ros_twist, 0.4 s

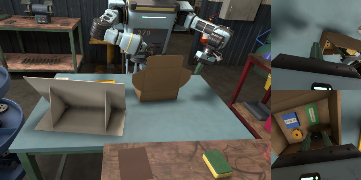R 430 -78 76, 10 0 -100, 5 -100 0, 38. L 505 198 176, 1 -31 -95, 6 -95 31, 0. Base. Camera 1366 -362 627, -83 18 -53, 18 98 6

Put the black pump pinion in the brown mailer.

right_twist: {linear: {x: 0.000, y: 0.004, z: -0.136}, angular: {x: 0.01, y: -0.01, z: -0.01}}
right_gripper: {position: 0.053}
left_twist: {linear: {x: 0.000, y: 0.000, z: 0.000}, angular: {x: 0.00, y: 0.00, z: 0.00}}
left_gripper: {position: 0.000}
cmd_vel: {linear: {x: 0.000, y: 0.000}, angular: {z: 0.000}}
